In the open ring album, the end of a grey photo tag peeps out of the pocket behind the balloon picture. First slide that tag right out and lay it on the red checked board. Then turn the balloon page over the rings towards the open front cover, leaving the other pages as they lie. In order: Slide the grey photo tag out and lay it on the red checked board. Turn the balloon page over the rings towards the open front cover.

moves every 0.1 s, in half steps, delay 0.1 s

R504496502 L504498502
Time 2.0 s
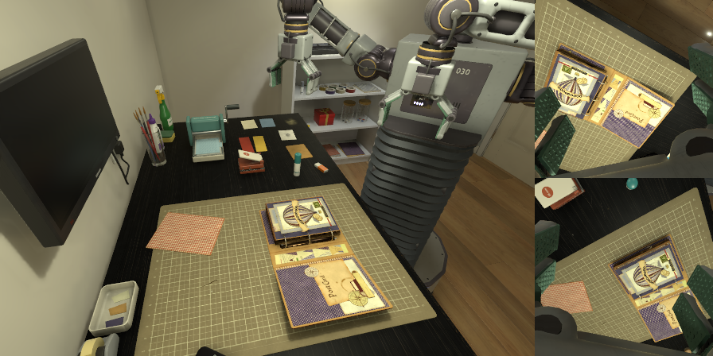C536 R520565454501600501583500445112e532516554 L584568395500600500583501445112e682527377

R504500502 L504502500
R502512501e498514495 L503512499e496518500
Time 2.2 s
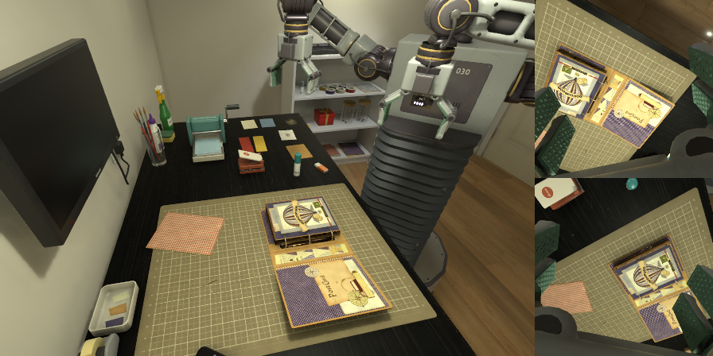C536 R520565454501600501583500445112e532516554 L584568395500600500583500445112e682527377

R503528499e499530493 L503528499e496534500
R504540500e500540496 L502542501e496544500
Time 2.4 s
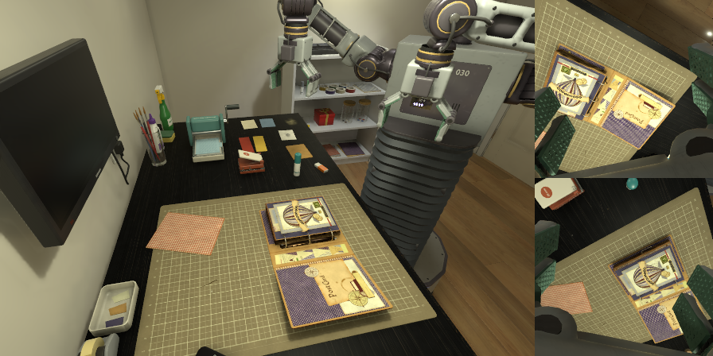C536 R520568454501600501583500445112e532517554 L584571394500600500583500445112e682528376

R504546502e497542496 L502548501e496548498
R502542501e497538496 L504542502e498544499
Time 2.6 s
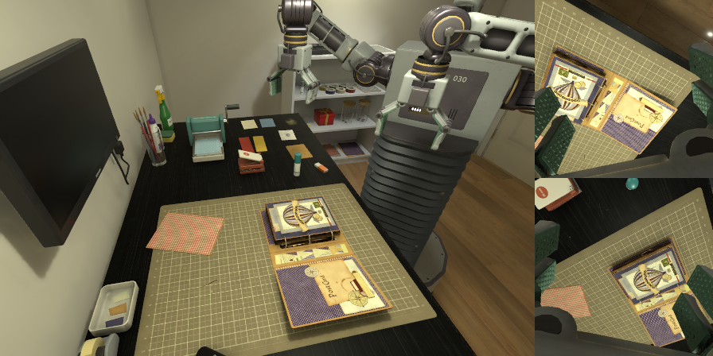C536 R520573454501600501583500445112e532522554 L584576394500600500583500445112e682533376

R502536501e500534496 L504534500e497540501
R504532502e501534494 L504532500e497540501
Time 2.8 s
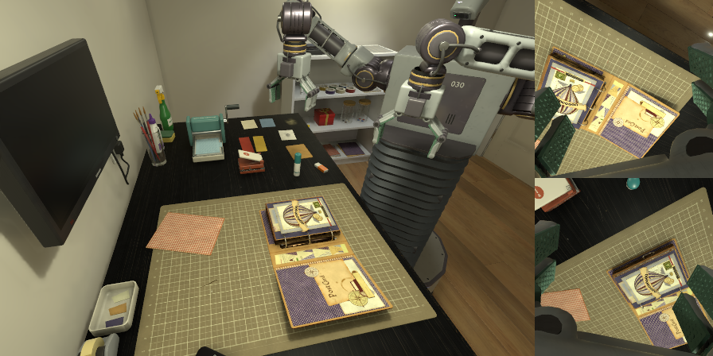C536 R520578454501600501583500445112e532527554 L584581395500600500583500445112e682538376

R504534500e498538495 L504536502e497542501
R504536500e498538495 L502538501e496542500
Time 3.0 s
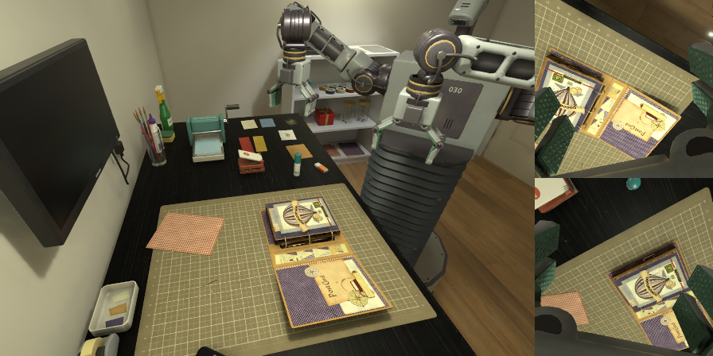C536 R520582454501600501583500445112e532531554 L584586394500600500583500445112e682542376

R502536501e500536496 L502536501e496540500
R502532501e500536496 L504532502e497540501
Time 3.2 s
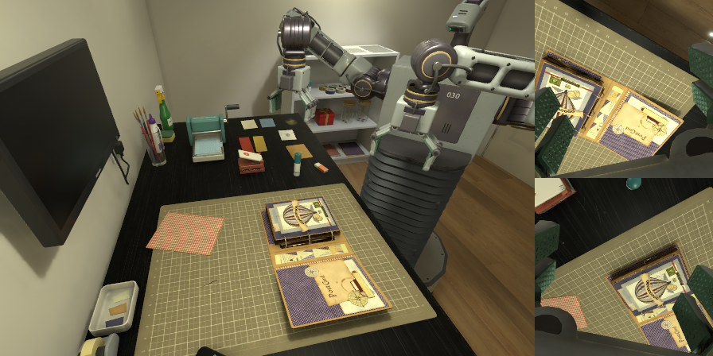C536 R520587454501600501583500445112e532535554 L584590394500600500583500445112e682547376

R504528502e501536494 L504528500e496538503
R504518502e503528495 L503518499e496532503
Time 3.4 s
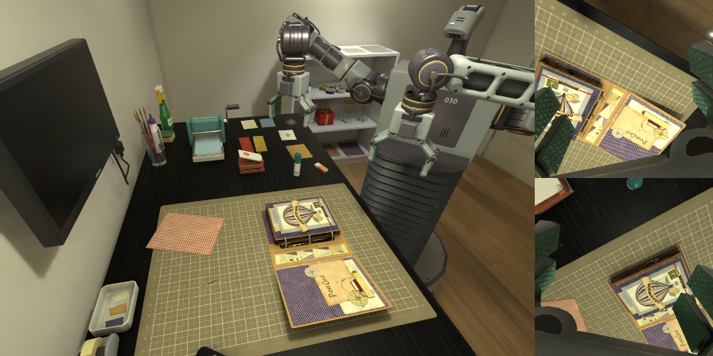C536 R520591454501600501583500445112e532540554 L584594395500600500583500445112e682551376

Re501512494
hold
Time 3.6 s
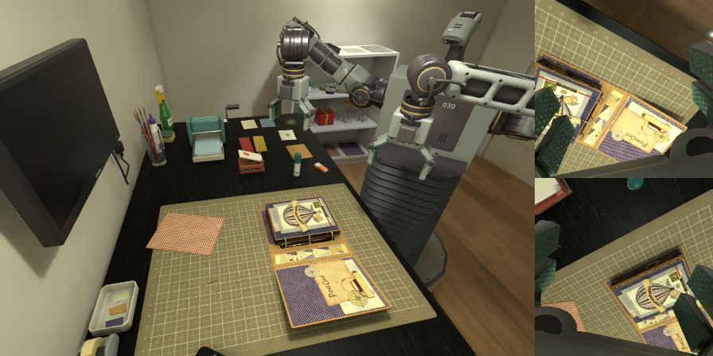C536 R520593454501600501583500445112e532543554 L584596394500600500583501445112e682555376

L504498502
hold
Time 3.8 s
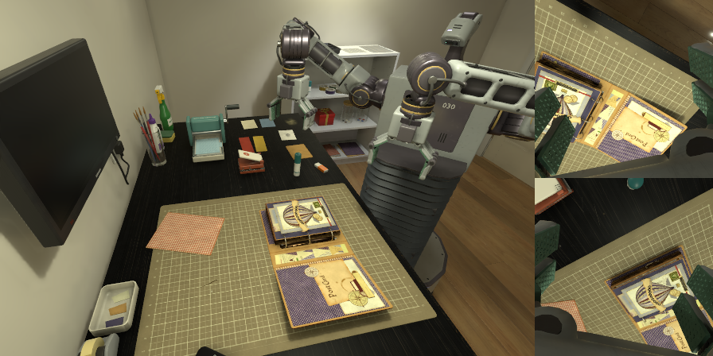C536 R520592454501600501583500445112e532544554 L584595394500600500583500445112e682555377

hold
R501506503495504502500 L492508494502504505493
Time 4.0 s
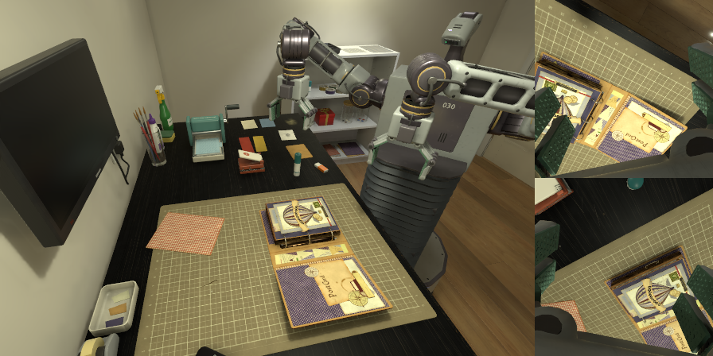C536 R520593454501600501583500445112e532543554 L584596395500600500583500445112e682555377

R496516507489510503500 L479520484504510509476
R489528512482516504500 L460534472508516515500
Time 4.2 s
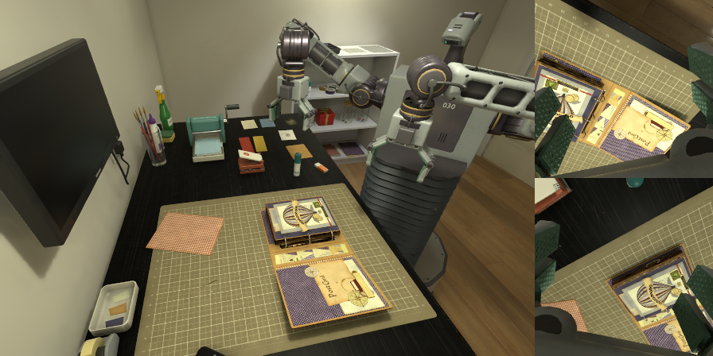C536 R519594454500600498582499443112e532545555 L582597393497600501582503443108e682556376

R486536513476520503500 L448544465509522521468
R490532510478518502500 L453540468508520518500
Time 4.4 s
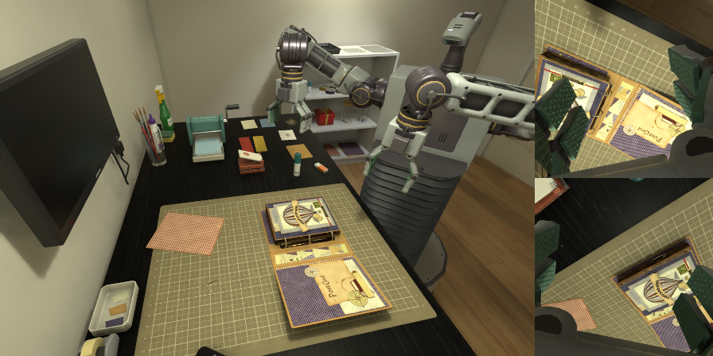C536 R518598456498599490578495437112e531551560 L577602390491600505577510437085e681559375

R493524510485514503500 L463530476506516514500e491526495
R494518511486512504500 L468524479506514514500
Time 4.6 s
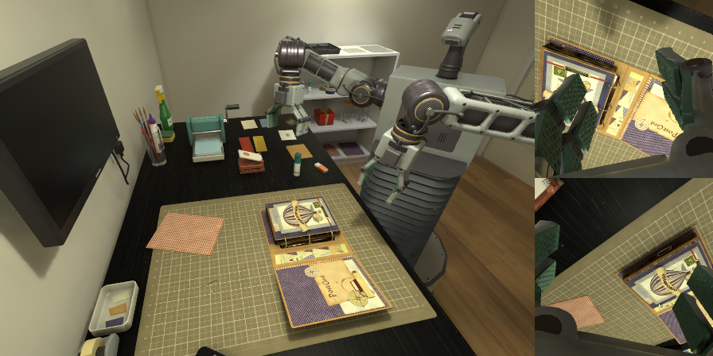C536 R516601457497598483574491433112e529561565 L572606387486599509572516432069e680565374

R495518509487512502500 L472524480504512514483
R496516507490510502500 L477520483503508511500
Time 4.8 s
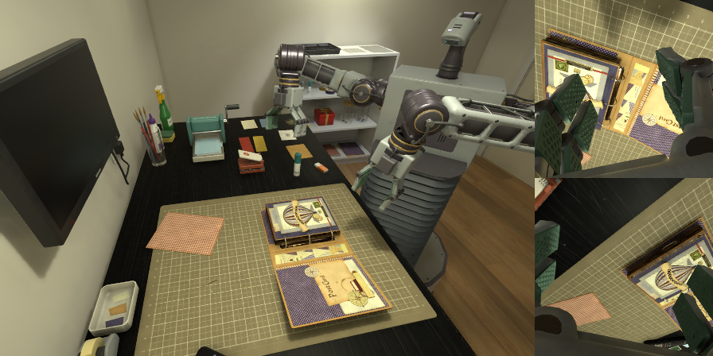C536 R516604458494597477571488430112e527570568 L568609384482598512567521429067e679567373

R496512507492508502500 L482516488504508509500
R499510506492506502500e489600478 L483512489502508508500
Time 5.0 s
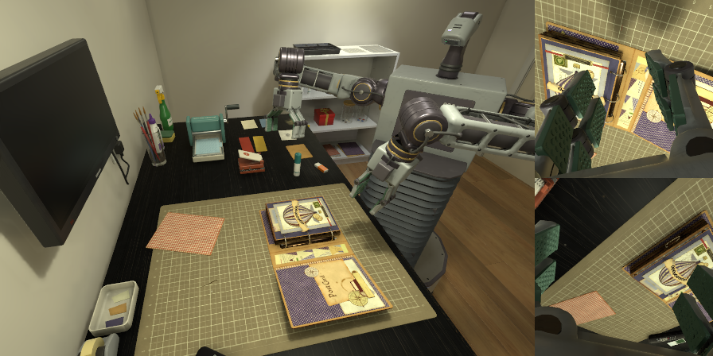C536 R515605458493596474568485428112e525582568 L566612382479597514564525427052e678569373

R499512506492506502500e498580483 L485512490502506508500
R498512508495506502500e501566485 L486510488502506508500
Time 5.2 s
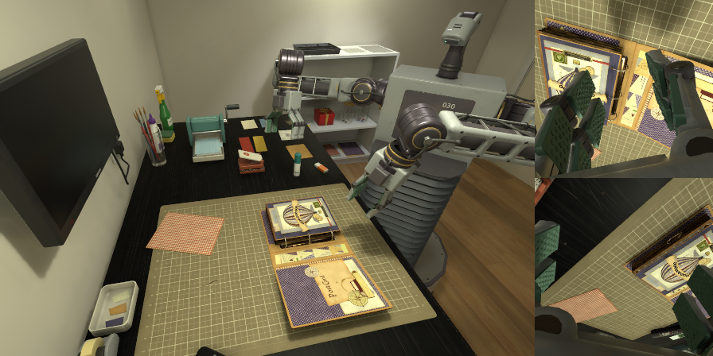C536 R514607458492595471567483427112e523595565 L563614381476596516561527426052e677571373

R497510505495506502500e504550493 L486514488503508506500
R497510505492508502500e510544498 L482514488503508506482
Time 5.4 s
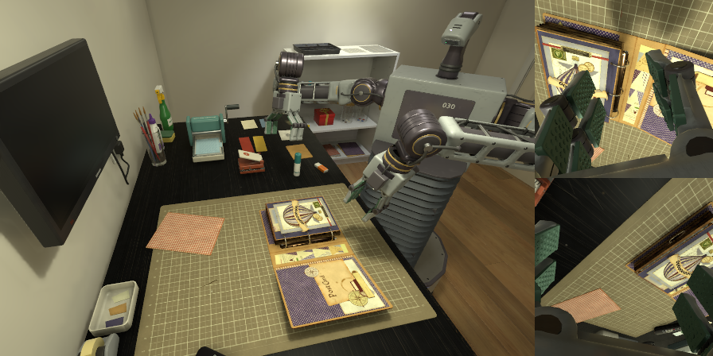C536 R514608459491595469565482427112e523604563 L562615380475595517559529425052e677573372

R495522504486514504500e519568499 L470526480505512512500
R491530504482520504500 L454536471508518520467
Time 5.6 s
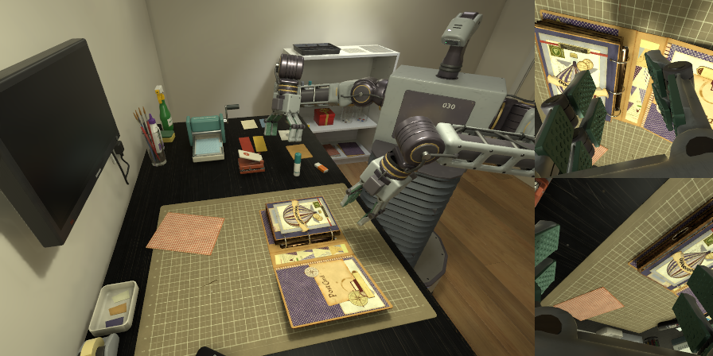C536 R513610459489593465562479425112e525610563 L559617378472594520555533423045e675575373

R489538499479522505500 L445550466509522521500
R487540491478526507500 L440558468509522521497
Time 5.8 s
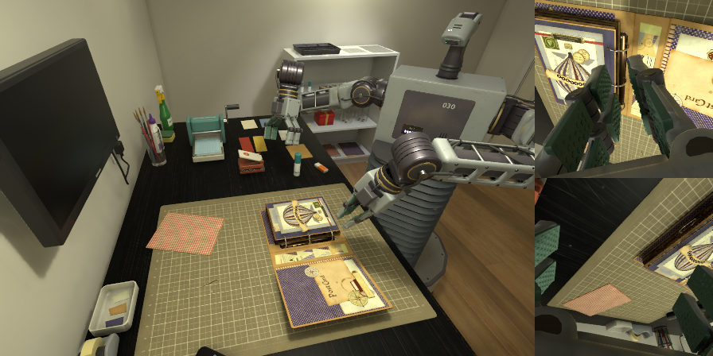C536 R512615460484590459556474421112e528620563 L553623374467591526546539420018e673580373

R492538473483528507500 L450554480507516517500
R500532450490528506500 L469540495503508511500
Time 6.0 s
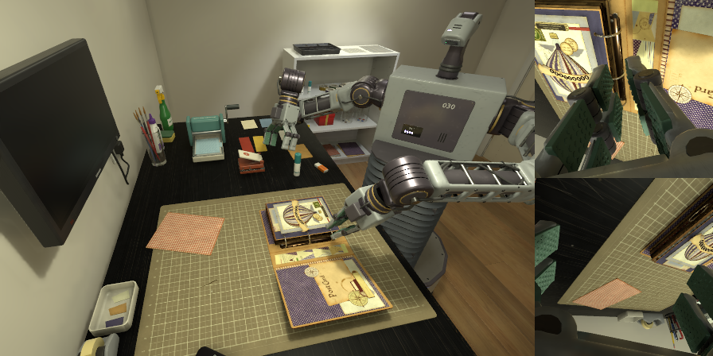C536 R510620458478586454548469418112e533629563 L546630371464588532537545418016e667586375

R505520444496524507500 L485524503502504505500
R507508456500514504500
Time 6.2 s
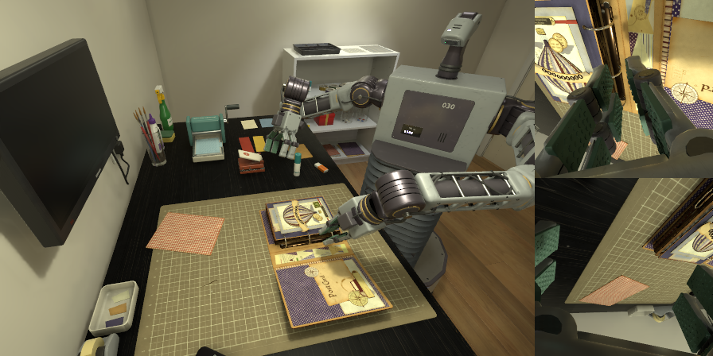C536 R510623451471585455540468414112e532629563 L543634371462586534533547418016e663590377

R506498472504504502500
R508494477504502500500e472444489
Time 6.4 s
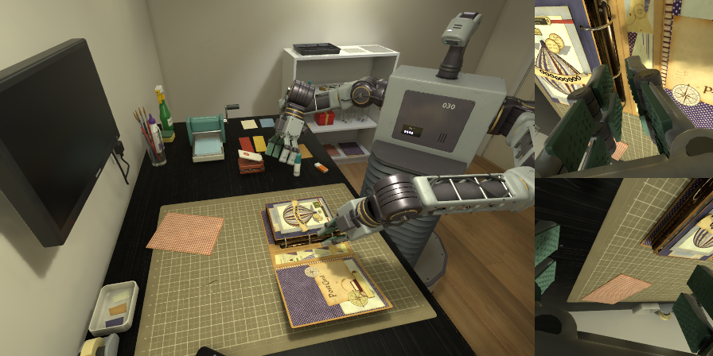C536 R511624447468584457537469412112e529623561 L543635371462586534533547418016e662591378

R507496479504502500500e473436490
R505498482504502500500 L502498501
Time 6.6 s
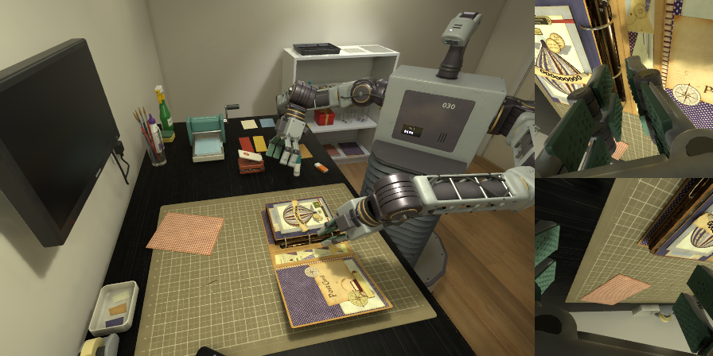C536 R511624445468585459536471411112e526617560 L543635371462586534533547418016e663591378

R503496481504504500500
R504496480504504500500
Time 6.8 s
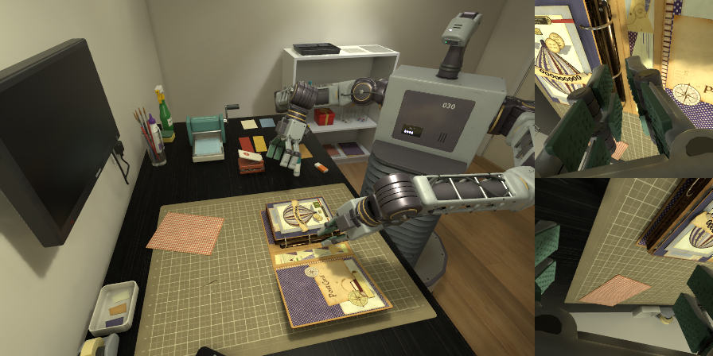C536 R511624443467586461535473410112e523612559 L543635371462586534533547418016e662591378

R505496478503502499500
R507496474504502500497e494542435
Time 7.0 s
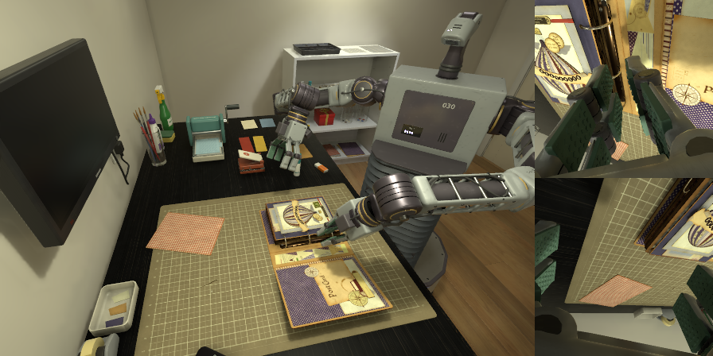C536 R511624440466587463534475409112e522613554 L543635371462586534533547418016e662591378

R510494464509504500500e493552410
R511494454512506499500
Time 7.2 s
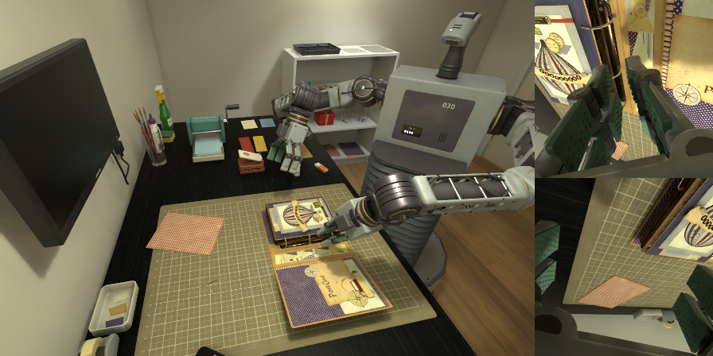C536 R512624437466588466533477408110e521617548 L543635371462586534533547418016e662591378

R513494450511506501500
R513492450511504501500
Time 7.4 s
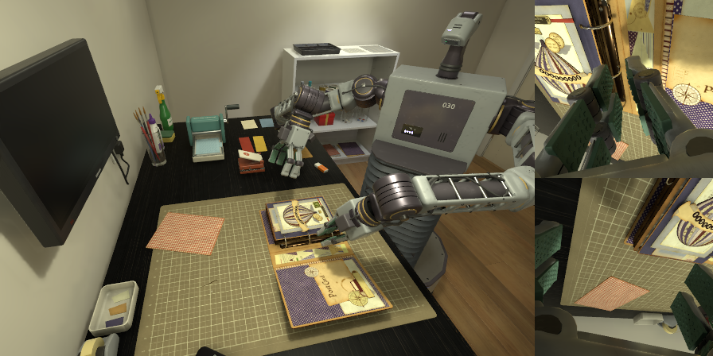C536 R513624433466589470531480407109e520621537 L543635371462586534533547418016e662591378

R514492448512506499500
R513492446512506499500
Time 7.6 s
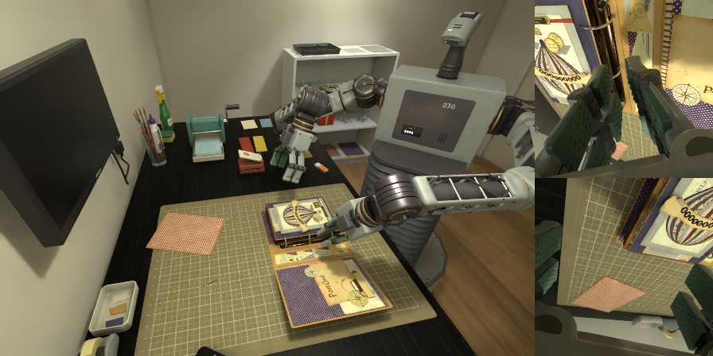C536 R514623425465591475529485405109e520623527 L543635371462586534533547418016e662591378

R514494444512506502500e497476426
R514494444512506502497e490450438
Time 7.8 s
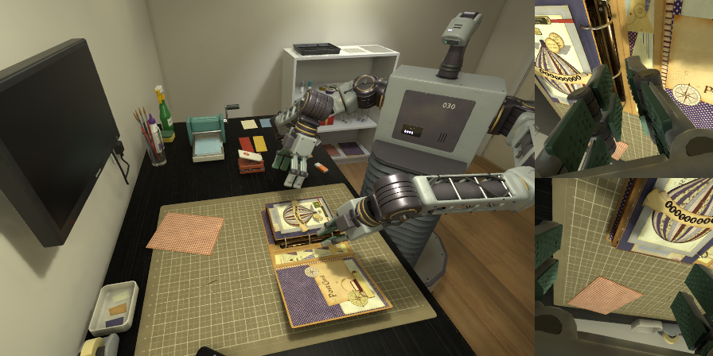C536 R515623419465592481527490404109e520623516 L543635371462586534533547418016e662591378

R513492446512506499500e492440439
R513492446512504499500e497444442
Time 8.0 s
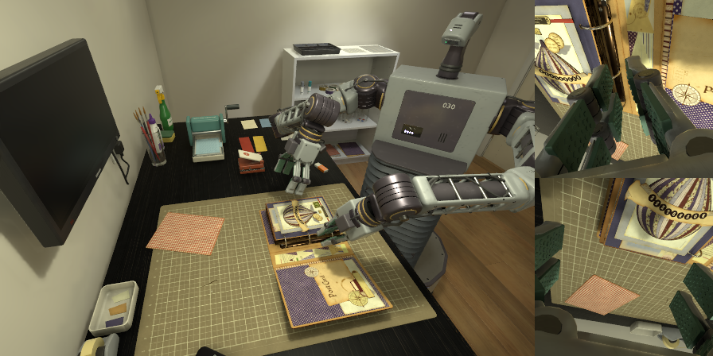C536 R517623413464592487524496403106e519617509 L543635371462586534533547418016e662591378

R513492446512504499500e503446438
R513492450509506500500e507452445
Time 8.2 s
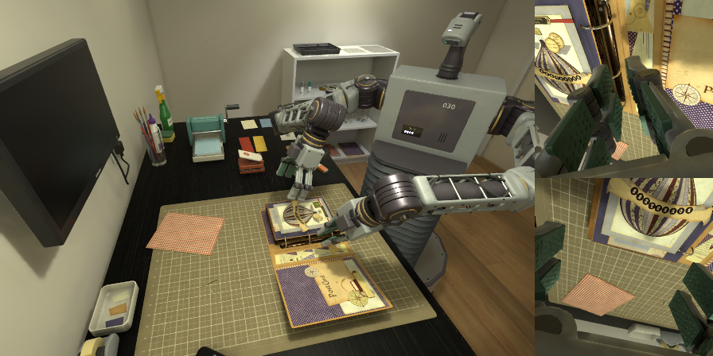C536 R518622406464593493522501403106e518611502 L543635371462586534533547418016e662591378

R510492460507504499500e509464453
R507494479504502500500e508482472 Le496496503
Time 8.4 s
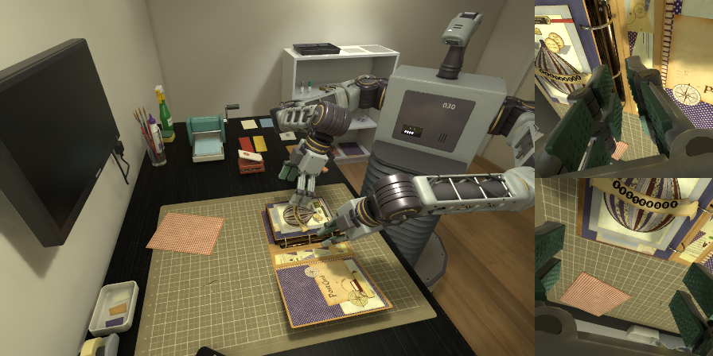C536 R519622401463593497520505402106e519605496 L543635371462586534533547418016e662591378

hold
hold
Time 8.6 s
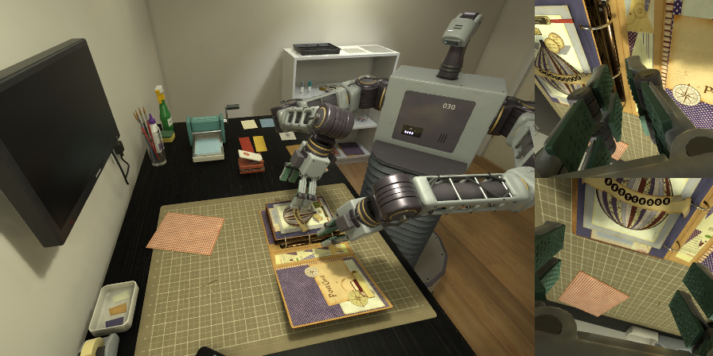C536 R519622399463593499519507402106e520602492 L543635371462586534533547418016e662591378

hold
hold
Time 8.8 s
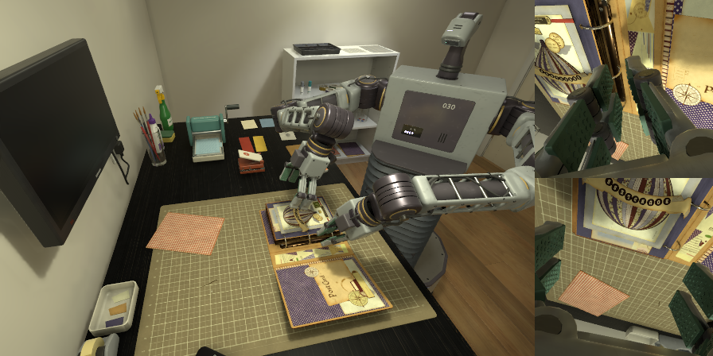C536 R519621400463593499519506402106e520602493 L543635371462586534533547418016e663591378

hold
R505496498 L504496500
L506494501
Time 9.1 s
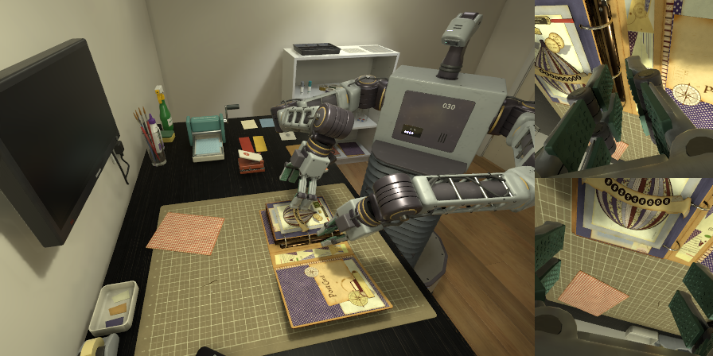C536 R519622399463593498519506402106e520602493 L543635371462586534533547418016e663591378

R504494500 L506494501
hold
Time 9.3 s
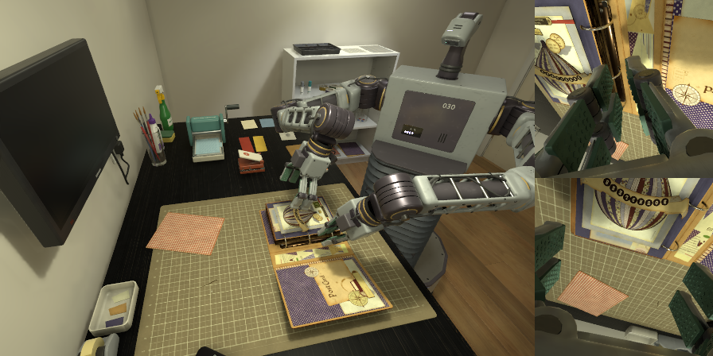C536 R519621399463593498519506402106e520602492 L543635371462586534533547418016e663591378

hold
hold
R496504500499500506494e498494504 L501522498499498502500
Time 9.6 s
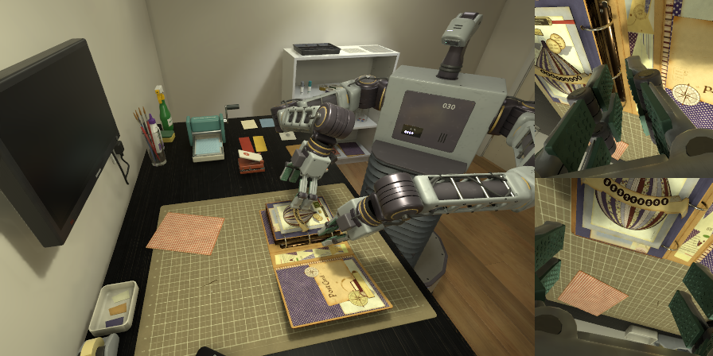C536 R520621399463593498519506402106e520602492 L543634371462586534533547418016e663591377

R488514498497498514481e494488511 L498550495
R473526495494498524500e492482516 L498560495
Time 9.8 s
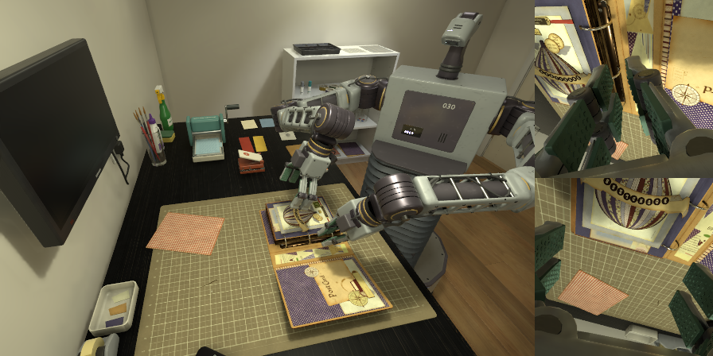C536 R519622399462592498519506402106e520602493 L543636371461586533533547418016e663591377

R462536495495498531474e490486522 L498552499
R459536496493496535500 L501540503
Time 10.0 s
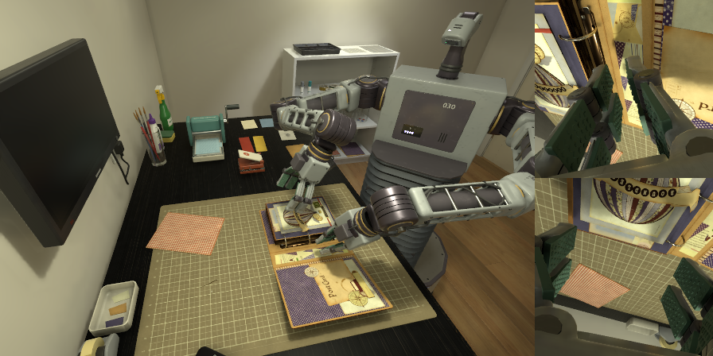C536 R516625398454589496520506402087e519600495 L543644370461586533533547418016e663595378

R461538497493496535487 L504524502
R470544497494498528500
